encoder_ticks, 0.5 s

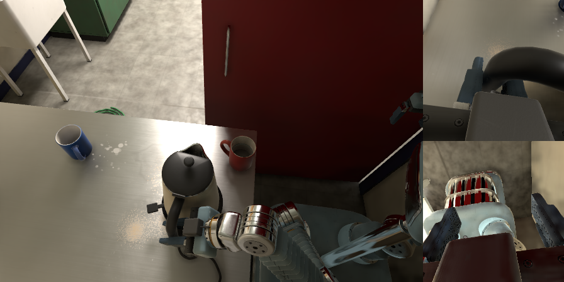R joints -51 9 -34 75 -14 103 14, 423 -202 897, 0 0 -100, 0 -100 0, 94. L joints 26 -57 -12 84 -60 80 20, -122 559 1044, -1 84 -54, 100 3 2, 27. Torso joints 243. Camera -257 442 1666, 54 7 -84, 14 -99 0
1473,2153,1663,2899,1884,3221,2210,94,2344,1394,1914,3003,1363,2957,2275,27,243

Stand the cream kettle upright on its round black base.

1473,2153,1663,2900,1884,3220,2210,94,2342,1375,1907,3031,1369,2945,2297,0,244
